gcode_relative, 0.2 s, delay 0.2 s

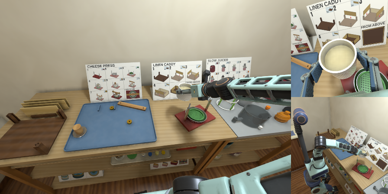R 540 -191 210, 79 12 -60, 13 -99 -2, 91. Base. Head -7 40. Camera 5 125 631, 77 -9 -64, -12 -99 0

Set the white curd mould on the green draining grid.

G91 G1 X-17.0 Y-33.6 Z-24.5 A0.1 B0.1 C-1.1 S85.6
